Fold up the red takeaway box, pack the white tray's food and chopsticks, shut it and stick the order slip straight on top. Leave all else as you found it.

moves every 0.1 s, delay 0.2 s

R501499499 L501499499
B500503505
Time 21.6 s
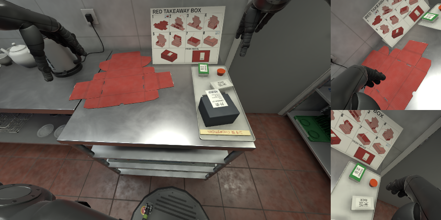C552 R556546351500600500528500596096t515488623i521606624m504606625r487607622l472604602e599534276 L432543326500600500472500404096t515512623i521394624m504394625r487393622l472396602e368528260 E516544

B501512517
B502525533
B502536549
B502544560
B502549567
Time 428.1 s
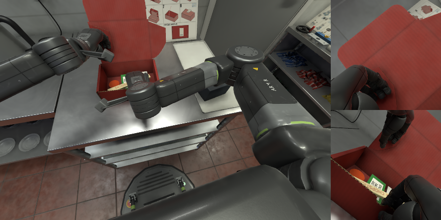C559 R473600331490595530472468590000t515542622i520554626m502552625r487551622l472555608e557562326 L444580363502587550497550413031t514477624i521430626m504430625r487429621l473427609e382557266 E483552

R501511499t501506498i500495498m501498499r500499499l501500500 L494497491498515501500t501496500i500504499
R501509499t500499500i499500500m500501500r500501500l500501500 L490495482498527501500t501490498i500507498m500502499
R501507500t499498500i498501500m499501500r500501500l500502500 L487496479499528500500t501484496i499510498m500504499
R501503500t499498500i499501500m499501500r500501500l499502500 L487496482499523499500t501486496m500504499
R501499499t500498500i499502500m500502500r500502500l499503500e499496500 L489497484499519500500t499507502i500495502m500499501
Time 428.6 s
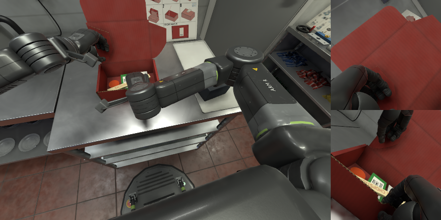C559 R473601330490595530471469591000t516542622i521556626m503554626r486553622l473556609e557562326 L443579359510588547480548415024t515472624i521434625m504432625r487432621l473430609e378555259 E483552

R501496499t500493500i500507499m500507499r500508500l499506500 L488497486499518500500
R501489499t499486502i500513500m501512499r500515499l499511501 L487499488499517500500m500496502e494497487
R501482499t499485502i501512499m501513500r501513500l500512501 L485500491499517500500m500497501e496515492
R501478499t500490502m501509501r501509499l500509500 L485501493500517501500m500497501e499526496
R501477500t500496501r501504500l501505500 L485501493500518501500e501528499
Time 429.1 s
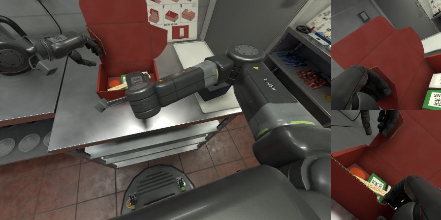C559 R473599330491595529472469591020t515530623i520566626m503564625r486564622l471566609e557561326 L436579350526589538450546427025t515473624i521433626m504433625r487432621l473430609e372547248 E483552

R510478509500495500500m501502500 L480502493498517502500m500499500e504524504
R522481522499488499500r500501500 L474504493496515504500m500501500
R531486531499483499500 L484502489496504504500m500502499
R532490532499482500500 L504501481497490503500
R530494530499483500500 L520500474498479502500
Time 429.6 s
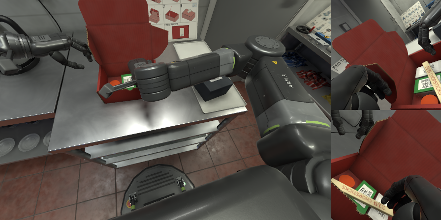C559 R477590334490595528465470589032t515523624i521570625m504570625r488570622l472573609e565555326 L428580347532590528432543441026t515473624i521433626m504431626r487432621l473430609e373558248 E483552

R528494528500484500500e550493479 L524499471499477501500
R526495527500485500500 L524500473499479500500
R524496526499485500500 L524501476498480500500e498499494
R525497527499485500500 L526502479498479501500e502513505
R528496530499483499500 L531503484498475501500e509520523
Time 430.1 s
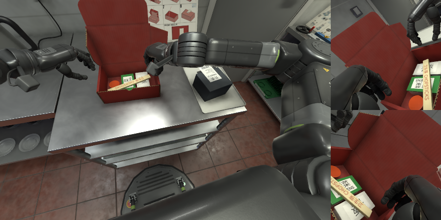C559 R491586350483596523439472574032t515523624i521570625m504571625r487571622l472573609e592551317 L434581335520592533452538421025t515473624i521433626m504433625r487432621l473430609e367551238 E483552

R532494534499482499500e521488485 L538505489498472500500
R534493536499481500500e515491489 L543507494497470500500e530510563
R534493537500481500500 L544509498496470500500e543504573
R531493537500481500500 L543510500496471501500e553503573
R522495538500483500500e486512511 L533516499497478501500e548509555
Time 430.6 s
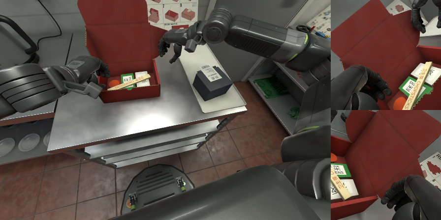C559 R504584364479597515421474556032t515523624i521570625m504571625r487571622l473573609e604547309 L449584328506594534487535407025t515473624i521433626m504433625r487432621l473430609e374558251 E483552

R511495540500487500500 L521523499498485501500e535513533
R497498542500493500500 L509529499e518516514
R488496540 L502529499e507515502
R490499525 L499520498
R496498509501500499500
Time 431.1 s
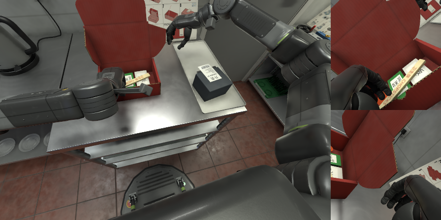C559 R512582386475596509410474535032t515523624i521570625m504571625r487571622l472573609e596550314 L462594328495595530518531407025t515473624i521433626m504433625r487432621l473430609e392562273 E483552

hold
R500499498
R499499499500500500500
hold
hold
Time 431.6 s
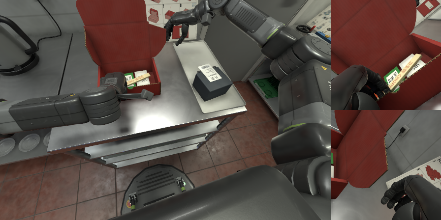C559 R511582391476597509410474535032t515523624i521570625m504571625r487571622l472573609e589551318 L462598328494595530518531407025t515473624i521433626m504433625r487432621l473430609e392565273 E483552

hold
hold
L498500498
R499498498
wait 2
R499499499
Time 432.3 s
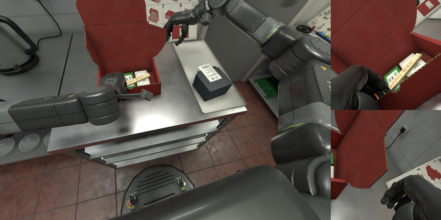C559 R511582391476597509410474535032t515523624i521570625m504571625r487571622l472573609e589551318 L462598328494595530518531407025t515473624i521433626m504433625r487432621l473430609e392565273 E483552

hold
R498499498 L500499500500499500500t500495500i500506499m500504500r500504500l500504500
R496497496 L502499502500496500500r500505500l500505500
R495496495500499500500 L504498503500495500500t500495500i500506500m500504500r500505500l500505500
R494496494 Lt500495500i500504500m500505500r500505500l500505500
R493496494500499500500 L501499500t500496500i500504500r500505500l500505500
R493496494 Lt500495500i500505500m500505500r500505500l500505500
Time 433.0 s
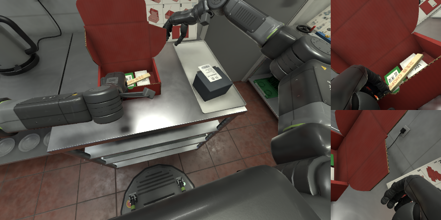C559 R510582390476597509410474534032t515523624i521570625m504571625r487571622l472573609e589550318 L463598329493595530522531407016t515469624i521439625m504437625r487437621l473435609e394566275 E483552

R493495493500499500500 Lt500495500i500505500m500505500r500505500l500505500
R494496493 Lt500495500i500505500m500505500r500505500l500501500
R494496494500499500500 Lt500495500i500500499m500505500r500499500l500499500
R494496494 Li500499500m500505500r500498500
R493495494501499500500 Lt501490497i500507498m500503499r500503499l500501500
